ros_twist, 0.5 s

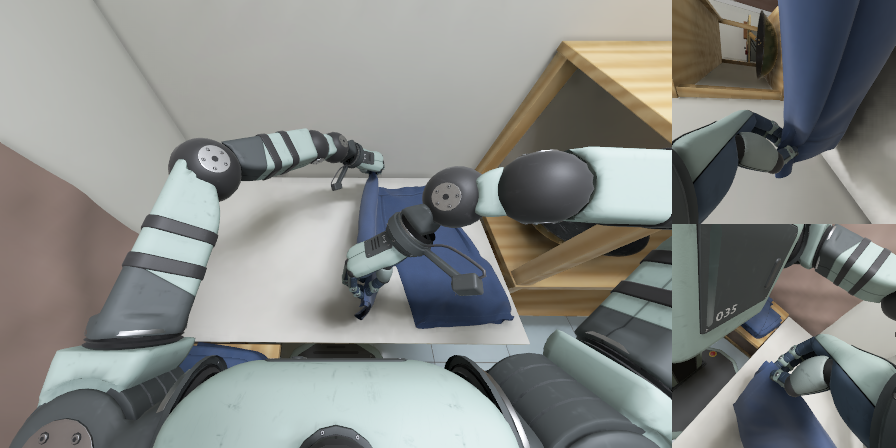R 232 -52 253, -25 -6 -97, -1 100 -5, 0, tips 15 37 102, 18 50 106, 5 49 105, -10 44 103. L 638 -109 127, 51 -10 -85, 6 100 -8, 1, tips 15 -37 102, 18 -51 105, 5 -49 105, -11 -45 103. Base. Head 0 57. Camera 124 -1 628, 54 0 -84, 0 -100 0

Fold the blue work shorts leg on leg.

right_twist: {linear: {x: 0.000, y: -0.146, z: 0.043}, angular: {x: -0.04, y: 0.08, z: 0.01}}
right_gripper: {position: 0.000}
right_thumb: {thumb_x: 0.000, thumb_y: 0.000, thumb_z: 0.000}
right_index: {index_x: 0.000, index_y: 0.000, index_z: 0.000}
right_middle: {middle_x: 0.000, middle_y: 0.000, middle_z: 0.000}
right_ring: {ring_x: 0.000, ring_y: 0.000, ring_z: 0.000}
left_twist: {linear: {x: -0.001, y: -0.068, z: 0.019}, angular: {x: -0.03, y: -0.14, z: -0.02}}
left_gripper: {position: 0.000}
left_thumb: {thumb_x: 0.000, thumb_y: 0.000, thumb_z: 0.000}
left_index: {index_x: 0.000, index_y: 0.000, index_z: 0.000}
left_middle: {middle_x: 0.000, middle_y: 0.002, middle_z: -0.001}
left_ring: {ring_x: 0.000, ring_y: 0.000, ring_z: 0.000}
cmd_vel: {linear: {x: 0.000, y: 0.000}, angular: {z: 0.000}}
head: {pan: 0.00, tilt: 0.00}
